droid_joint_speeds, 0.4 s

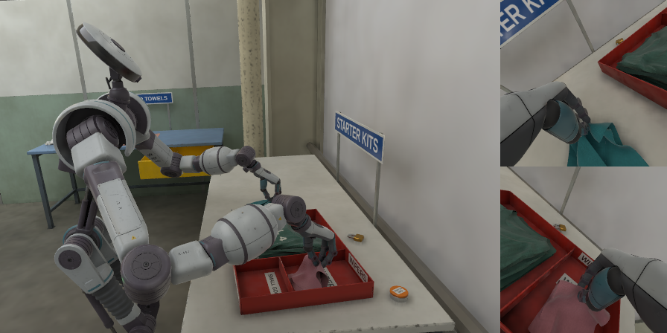R joints 47 50 -31 102 43 -65 20, 733 -334 878, 0 0 -100, 98 18 0, 0, tips 22 51 152, 31 70 155, 6 68 154. L joints 39 45 -27 110 35 -69 26, 686 284 858, 0 -1 -100, -99 14 0, 0, tips 22 -54 151, 32 -70 155, 6 -66 153. Torso joints 509. Base. Camera 400 -1340 1539, 11 95 -29, 99 -13 -4

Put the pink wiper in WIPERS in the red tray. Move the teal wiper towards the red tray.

[0.11, -0.16, -0.07, -0.29, -0.03, 0.09, -0.14, 1.00, 0.000, 0.000, 0.000, 0.000, 0.000, 0.000, 0.000, 0.000, 0.000, 0.20, -0.14, -0.11, -0.32, -0.01, 0.08, -0.11, 1.00, 0.000, 0.000, 0.000, 0.000, 0.000, 0.000, 0.000, 0.000, 0.000, 0.000, 0.000, 0.000, 0.000]
